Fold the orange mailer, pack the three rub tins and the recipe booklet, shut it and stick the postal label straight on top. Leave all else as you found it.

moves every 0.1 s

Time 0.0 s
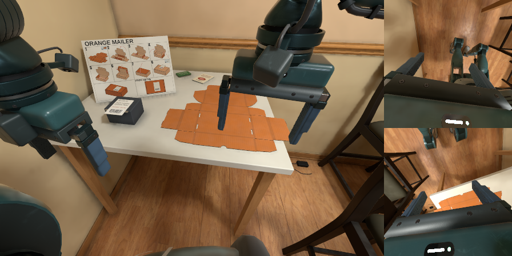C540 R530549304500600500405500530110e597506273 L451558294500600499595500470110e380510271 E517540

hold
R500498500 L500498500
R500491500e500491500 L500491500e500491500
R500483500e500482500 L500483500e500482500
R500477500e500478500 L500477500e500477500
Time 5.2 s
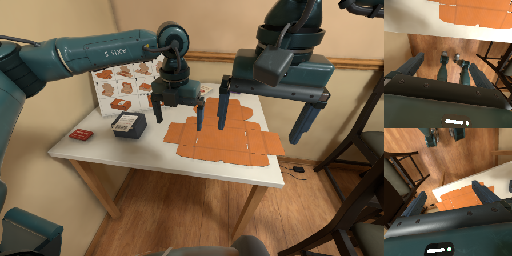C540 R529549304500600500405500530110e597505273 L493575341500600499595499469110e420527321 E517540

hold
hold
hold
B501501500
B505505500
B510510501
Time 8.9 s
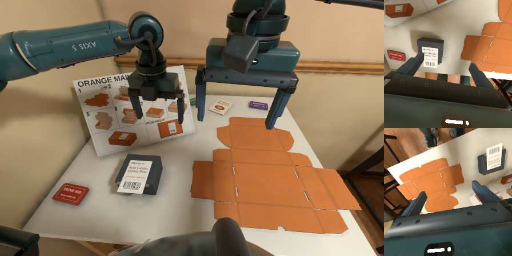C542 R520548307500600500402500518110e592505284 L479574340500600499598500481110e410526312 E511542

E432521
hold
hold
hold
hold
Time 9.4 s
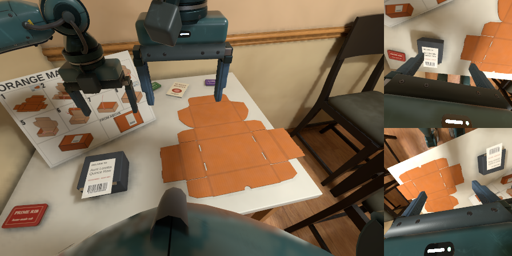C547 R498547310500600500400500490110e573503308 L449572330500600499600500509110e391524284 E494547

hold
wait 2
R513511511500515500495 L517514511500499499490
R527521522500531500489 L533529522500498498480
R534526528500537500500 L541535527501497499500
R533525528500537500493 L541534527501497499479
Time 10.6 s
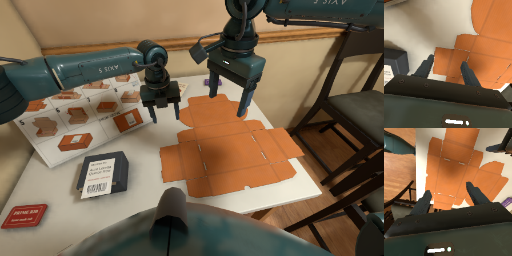C547 R525568332500600499443500582084e595512303 L482601351505600500598495517061e422539304 E494547

R532525527501536500495 L532538522
R532525527500537500500 L520539514501499499500
R532525526499536500496 L508535506
R533525526499536500500e510509496 L501522502
R533525527499536501497 L500507501
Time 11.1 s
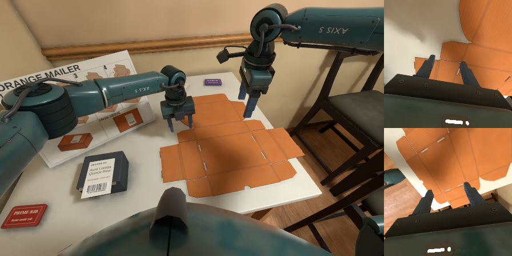C547 R543582347499600499509501600075e602519301 L492618358507600501598493519061e436549305 E494547

R533526528499536501500
R533527527499536501496
R533526528499536501500
R534526528499536501496
R533526527499536501500
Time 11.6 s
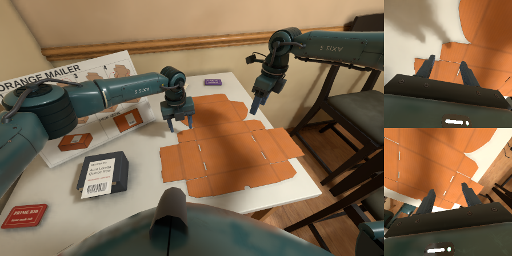C547 R561596362496600498571505570064e604527301 L492619358507600501598493519061e435549306 E494547

R532526527499535501497
R532529527499534500500
R528533524499531500500
R517535515500519501500
R507533507501508500500
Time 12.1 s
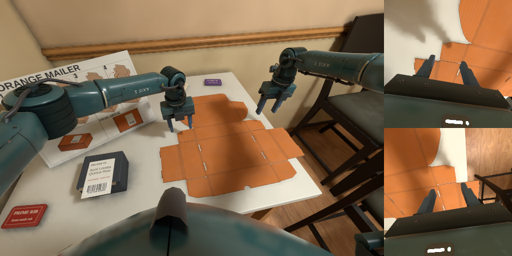C547 R576611374493600498597507523061e600537305 L492619358507600501598493519061e435549305 E494547

R501520502
R499507500
hold
hold
R500515502 L501516501
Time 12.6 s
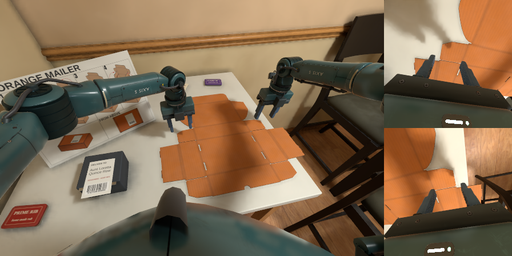C547 R577619375493600499598507519061e599540306 L492619358507600501598493519061e435549306 E494547

R500530503e489514505 L501530501
R500531502 L501531501
R499523501 L501523501
R499516500 L501516500
R500512499 L500512499
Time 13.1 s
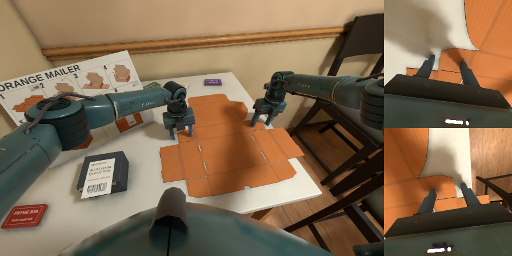C547 R577631375493600499598507520061e594547308 L492631358507600501598493519061e439556305 E494547

R500508500 L500509500
hold
hold
R497504499 L504505501
R493501498 L507501501
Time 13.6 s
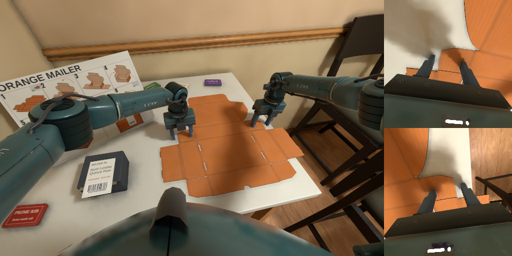C547 R577632376495600500598505519061e594547309 L493632359505600501598495519062e441556305 E494547

R489500497 L511500502
R486500497 L514500502
R490500498 L509500501
L505500501
hold
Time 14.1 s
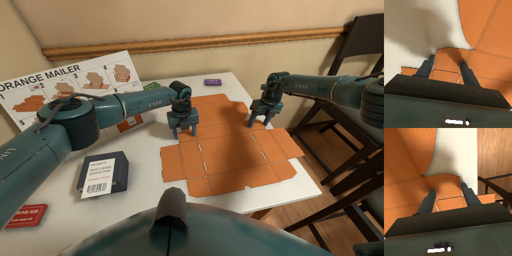C547 R574631375495600499598505519062e594546308 L495631359505600501598495520063e444556305 E494547

L505500500500500498497
hold
R495499498 L506499498
R497494489 L508494490
R498487478499500502500 L511487480
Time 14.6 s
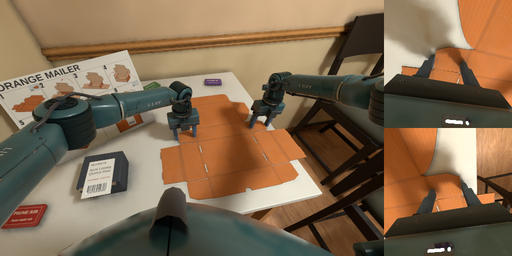C547 R574631373495600499598505519063e596545307 L496631357505600500598495520062e443556304 E494547

R497480469 L515479472
R494477464 L520476468
R488478464 L525476470
R483481467 L528479476500501497500
R475486477497500507500e509490491 L532484488501501493500
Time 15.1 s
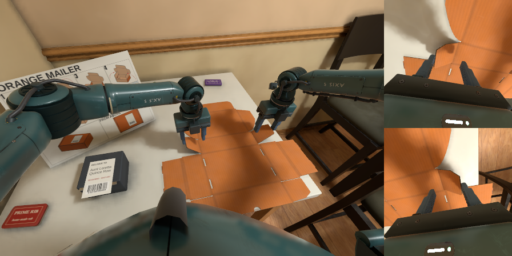C547 R571617356495600500598505519063e611535297 L505618343506600502598494519062e437549306 E494547

R469491486496500512500 L535489498502500488500
R466499489495499515500 L536496502502500485500
R468507489495499516490 L535504502501500484491
R474516491495500517500 L530514501501500484500
R482523492494500516482 L523522499501500484483
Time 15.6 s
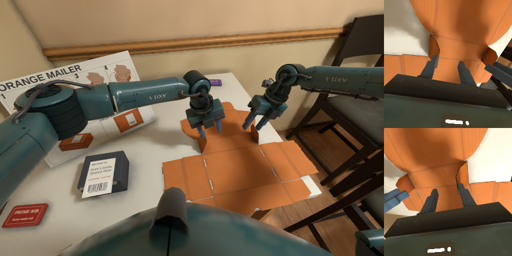C547 R556614352471596495594529519046e612535297 L520614345529596506594471518046e440550306 E494547

R490528494495500514500 L515528498501500486500
R488517498498500513489 L512516503502500487488
R491517498499500508500 L507517502501500492500
R494519499 L506519502
R497514499 L504514501
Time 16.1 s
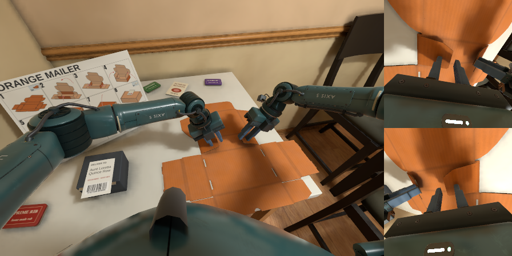C547 R551625350457590491588544518030e611544296 L526625345543590508588456518030e438560303 E494547

R499506500 L501506500
R500502500 L500502500
R500501500
hold
hold
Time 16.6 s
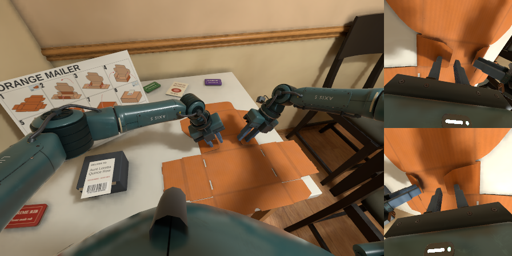C547 R551626350457590491588544518030e610545297 L526626345543590508588456517030e439561303 E494547

R503489500500500500506 L496489499500500500506
R508475501500500499522 L492476498500500501523
R516463503501500494500 L484463497499500506500
R524459503502500489518 L477458493498500511517
R533468495503500486500e513475486 L472467482497500514500e487466504
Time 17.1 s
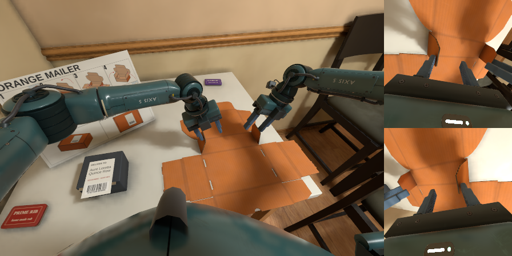C547 R560610351467594494593533519060e614537294 L518610343533594507592466518060e434552305 E494547

R540482484503500486500 L470482469497500514500
R543495472502500488500 L471495458497500512500
R542503464501500490500 L475503451497500511500
R535506458501500492500 L484506446498500509500
R529507452501500494500 L492507444498500506500
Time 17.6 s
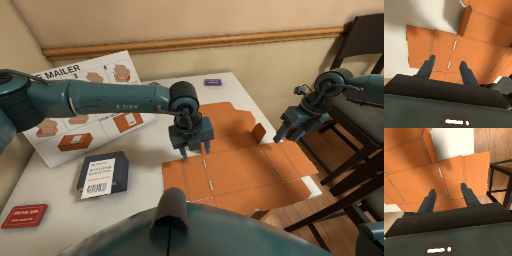C547 R579609336485599497597515519060e627534276 L505608321515599504597485519060e424543304 E494547

R523508449501500496500 L498509443498500505500
R519509448500500496500 L502509444499500504500
R517510449499500496500 L504510445499500503500
R516513453500500497500 L504513449499500503500
R511520468 L503520466499500502500
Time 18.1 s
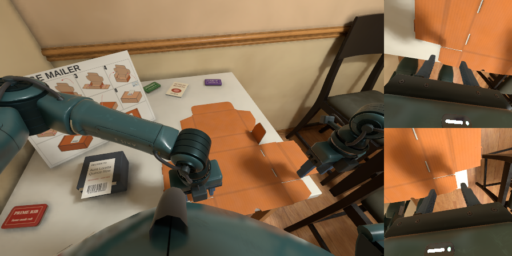C547 R591615306493600499598507519060e635540249 L506614290507600502598492519060e429545305 E494547

R505526484 L502526483499500501500
R502518495 L500519494
L500506499
R500500500
hold
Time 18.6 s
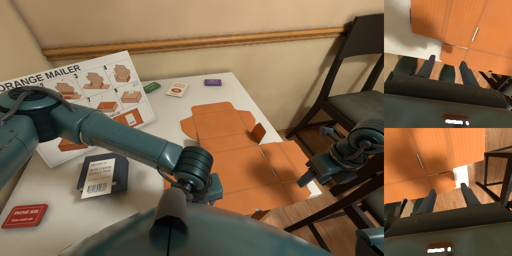C547 R592621304493600499598507519060e635540246 L506621287507600501598493520060e431550305 E494547

hold
hold
R500512502 L500512504
R499524505 L500524507500501500500
R499525504 L501525505
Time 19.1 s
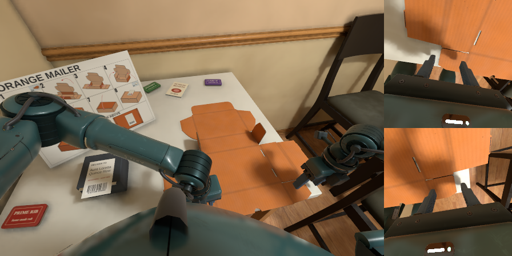C547 R591627305493600499598507519060e635540249 L506627289507600501598493519060e431552304 E494547

R498519501 L502519502
R497513499 L504513500
R494508499 L506509501
R491506498 L509505502
R487506497499500501500 L512505503
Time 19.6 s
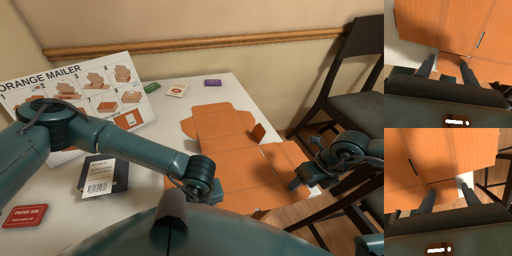C547 R590632305496600500598504519063e634540255 L508632289504600501598496519062e435556305 E494547

R487505497 L513504503
hold
hold
hold
R495498499 L507497502
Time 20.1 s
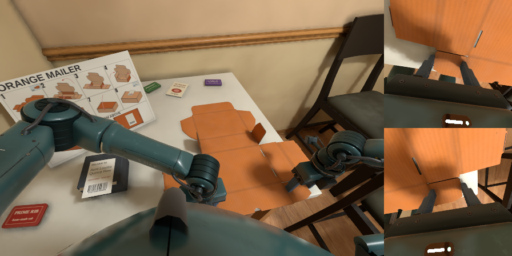C547 R588631305496600499598504519062e634540256 L509631289504600501598496519063e437556305 E494547

R494490498 L508489502
R491481498 L511480502
R486476496 L513474502
R481477496500500503507 L519475503501500497507
R476481495499500504500 L524479504501500496500
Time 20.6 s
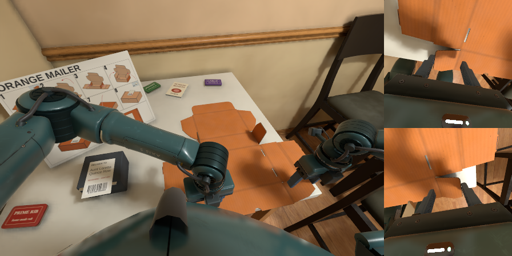C547 R584621304495600499598505519062e635540253 L514621290504600501598496519062e439551306 E494547

R470485493498499509500 L530483506501500491500
R472487494498500511500 L529487506502500490500
R471490494498500513500 L529490506503500487500
R473495495498500513492 L527495505503500486492
R477501497497500513500 L522501505502500486500
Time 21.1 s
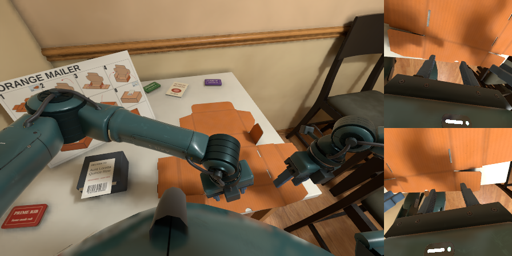C547 R568616301474596495595526518054e634539254 L529616293526596505595473518056e442552306 E494547

R481507497497500514482 L518506504502500487480
R486513497498500513500 L513513503503500488500
R490516498498500511486 L510517502503500489487
R493519498499500507500 L507519501501500493500
R494520499 L505520501
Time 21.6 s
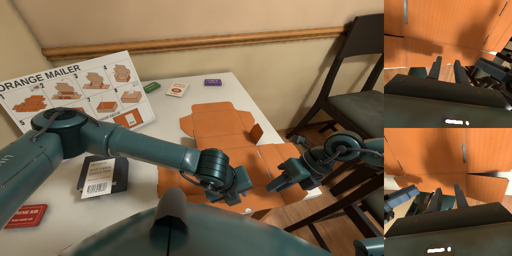C547 R562624299457590492588544517030e634540256 L535624294543590508588457517031e439561303 E494547

R497513499500500500500 L504513501
R499506500 L502506501
hold
hold
hold
R503488500500500500506 L497488499500500500506
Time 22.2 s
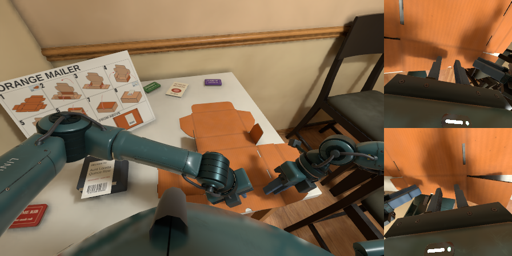C547 R561627300457590492588544517030e633541259 L536626295543590508588456517031e440563303 E494547

R508475501500500499522 L492475498500500501522
R516464502501500494500 L484464496499500505500
R524458506502500489518 L475458496498500511519
R533468514503500485500 L464468500497500515500
R540483522503500484500 L455483505497500516500
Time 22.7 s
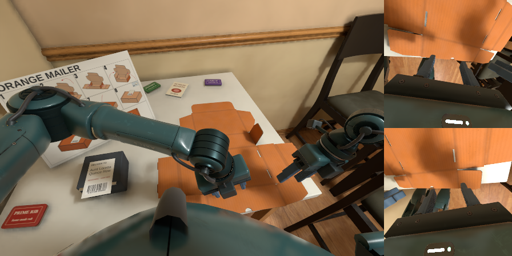C547 R570610302467594494593533518060e635539249 L527610293533594506593466518060e435549306 E494547

R542496531502500486500 L449497513497500515500
R542504538502500488500 L446504519497500512500
R542508542501500491500 L445508523498500509500
R538509542501500494500e495496525 L448509525499500506500e461494489
R537510542501500496500e493494527 L450511525499500504500e462495486
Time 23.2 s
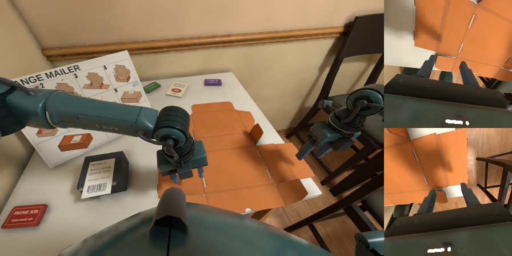C547 R593610321488599497598512519060e633538259 L499610302512599502598488519060e416543302 E494547

R534512540501500497500 L454513523499500504500
R523520527501500497500 L468521516
R511526513 L485526508
R505519505 L495518503500500501500
hold
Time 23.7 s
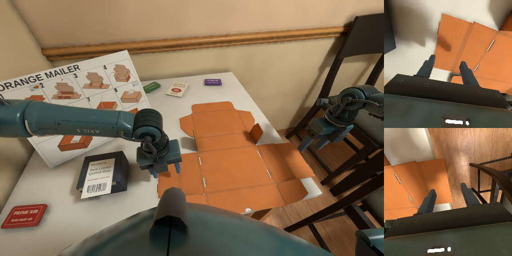C547 R605620335493600498598507519060e630538269 L482620311507600501598493519060e407546297 E494547

R500501500
L500500500
R498499497 L502500498
R491493483500501500500 L512498485500502500500
R483486468500503500500 L524496471500505500503
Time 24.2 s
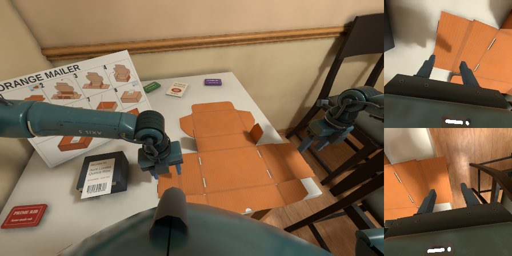C547 R605620334493600499598507519060e631538266 L483620310507600501598493519060e408546298 E494547

R479485461500504500500 L530497466500504500500
R477488460500503500500 L531501468500502500503
R475493461 L529503473
R474498462500501500500 L524504478
R476501466 L514502487
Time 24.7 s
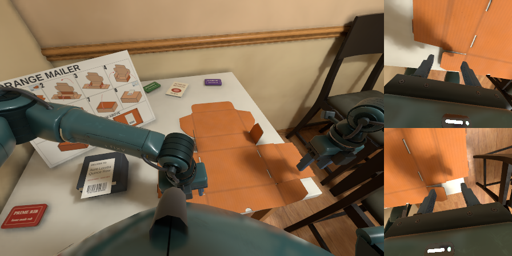C547 R592614313493600500599507514060e635539251 L498620294507600501599493514066e423549303 E494547

R479502471
R488502484
R496501495
hold
hold
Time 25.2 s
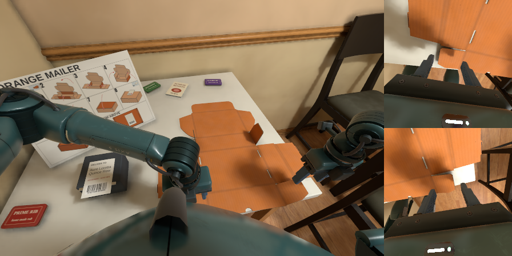C547 R585614303493600500599507513060e635540247 L500620292507600501599493514066e424550303 E494547

R498513499499500500503 L500510500
R496526499499500500506 L500519500
R496531499500500500500 L501522499
R496528498 L502519499500501500500
R493517497 L505512500
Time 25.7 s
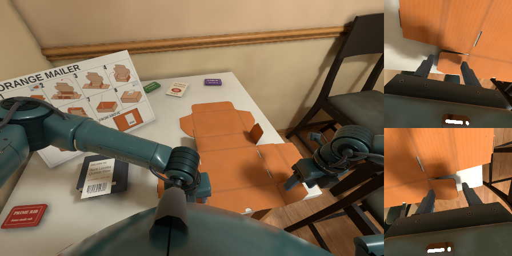C547 R583626303493600499599507513066e634540253 L501629292507600500599493513066e425555303 E494547

R491505498 L508504501
R490500499 L509500501
R491500499 L509499501
R494500499 L506500501
hold
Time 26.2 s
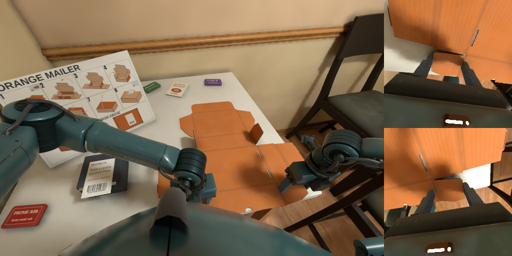C547 R580628302494600499599506513068e634540257 L504630292505600500599495513069e429556303 E494547

hold
R494496499500500502496 L507491501501500498496
R492490499 L510483501
R489487498 L513480502500500498493
R488486498500500502494 L515480502
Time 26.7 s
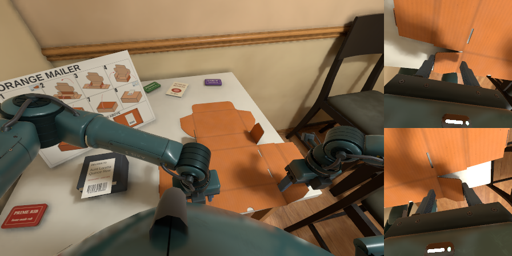C547 R578624302494600500599506513065e634540256 L506624292506600501599494513061e431553304 E494547

R487485498499500502500 L515482502500500498500
R485486498499500503500 L516484502501500496500
R482486498499500505500 L518485503501500494500
R480488498499500508500 L520488503501500492500
R477492498499500511500 L523491503502500489500
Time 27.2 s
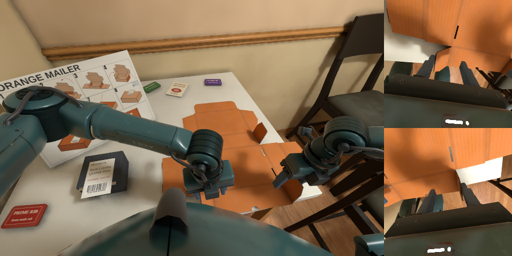C547 R569616301486599498598514513060e634539257 L515616294514599501598486513060e434550305 E494547

R474496497499500513492 L526496503502500487492
R476501497498500514500 L523502503502500486500
R482507497498500514481 L519507503502500486484
R486513498498500513500 L514512502502500487500
R490517499499500511486 L510517502502500488486
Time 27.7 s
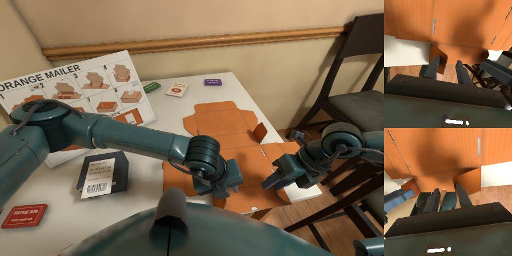C547 R558618299462592495592538512040e633540258 L527618295538593505592462512040e432557303 E494547

R492519499500500507500e498501510 L507520502
R494520499500500503500 L506521501
R497513500 L503515500500500500500
R499507500 L499510500
hold
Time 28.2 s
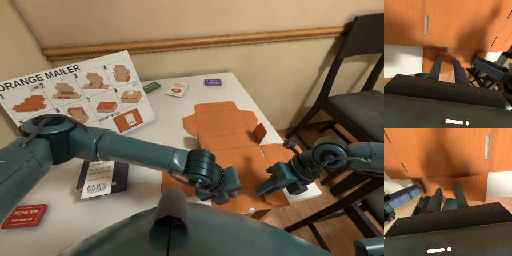C547 R555626299456590494589544512030e632541262 L530626295543590506589456512030e432564301 E494547

R500500500 L500501500
hold
hold
R503488500500500500507 L496488500500500500506
R508475501500500499523 L492475499500500501523
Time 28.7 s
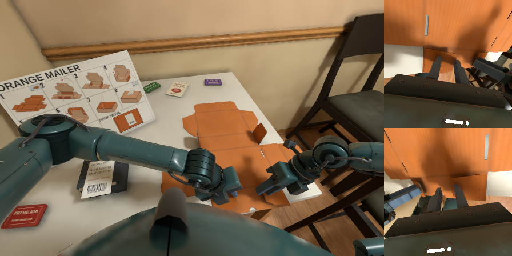C547 R556624299456590494589544512035e633541261 L529624295543590506589456512036e431563301 E494547

R517463502501500494500 L484463497499500506500
R525459504501500489516 L475459497498500511516
R534468511502500485500 L464467502498500515500
R540484519502500484500 L456483508498501516500
R544496529501500485500 L450496516498500514500
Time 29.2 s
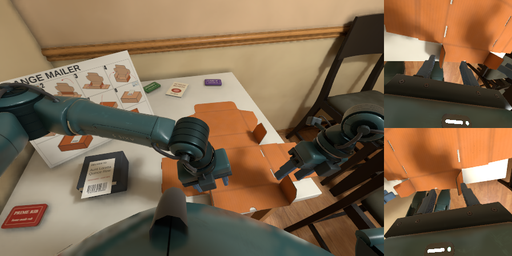C547 R571608304476597498596524513060e635539251 L513607296524597504596476512060e425547304 E494547

R544504536501500488500 L447504522498500512500
R544508540501500491500 L447508527498500509500
R542509541501500494500 L449509529499500506500
R539510540501500496500 L451511528499500505500
R536513537501500496500e493496523 L454513526499500504500e473497486
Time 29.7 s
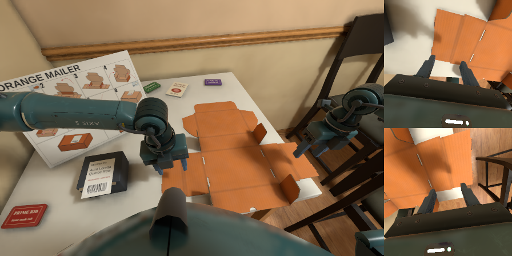C547 R592611322490599499599510513060e633538260 L488611309510599501599490513060e407544297 E494547

R525520526 L470521518500500503500
R513525514 L485526510
R505520504500500499500 L495519503
hold
hold
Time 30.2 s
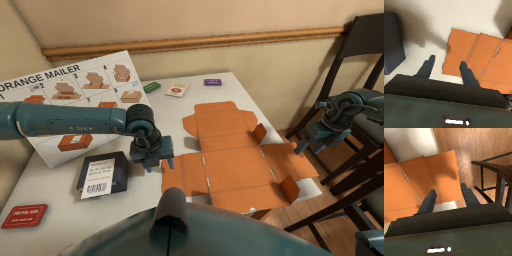C547 R601620332493600499599507513060e631538267 L477620315507600501599493513060e403546294 E494547

hold
hold
hold
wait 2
R507512502 L508511501
R512523504 L515523503
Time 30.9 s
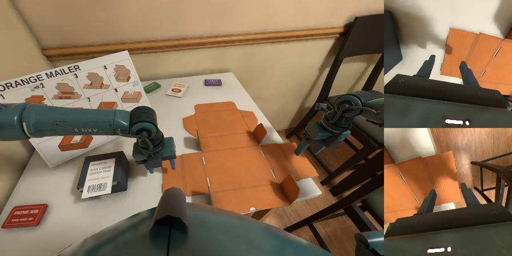C547 R603624332493600499599507513060e631539267 L479623316507600501599493513060e404547295 E494547

R508525503 L512525502
R501520501 L505520501
R496513499 L503513500
R494508499 L506508501
R490504499 L511504502
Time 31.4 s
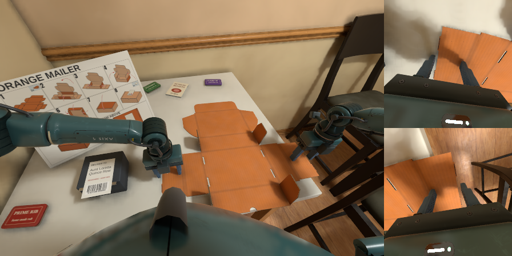C547 R602632332493600499599507513060e629541271 L483631316506600501599494513062e410553297 E494547

R488501498 L512501502
R492500499 L510501501
hold
hold
hold
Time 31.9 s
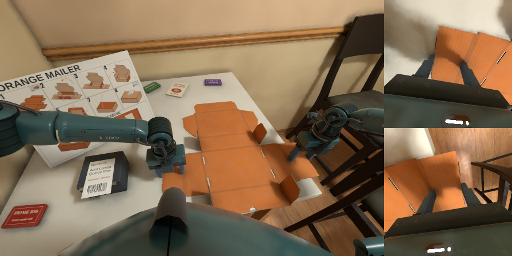C547 R601632332494600499599506513062e629541271 L484631317504600500599496513063e413553299 E494547

R494494500 L507494501
R493487499 L508487501
R490480499 L511479501
R486477499 L514476500
R482478498 L517477501500500497507
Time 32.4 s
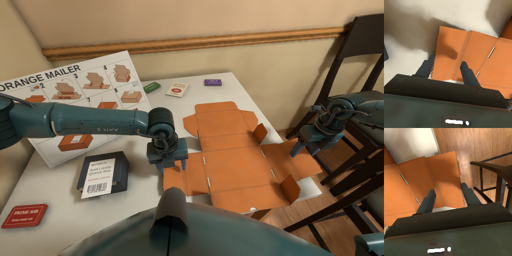C547 R599623332495600499599505513062e630539269 L486623317504600501599496513063e413550300 E494547

R479482497 L520480502
R478487497 L523485502
R484492498500499502495 L518491502500500497504
R506496501 L495496499
R527502504500500501496 L473503496501500499506
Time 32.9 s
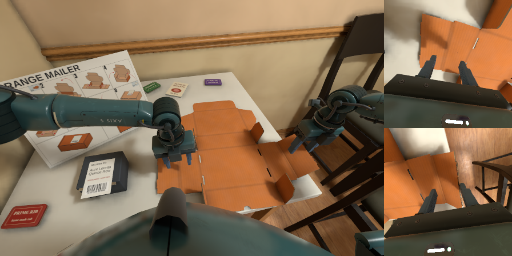C547 R596618331494600500599506514052e630538268 L489617317507600501599493513053e416547301 E494547

R532518504e502501498 L466518496
R526530503e498502505 L474530496
R515522503 L486523498
R505508501500500500500 L495508500
L499500500
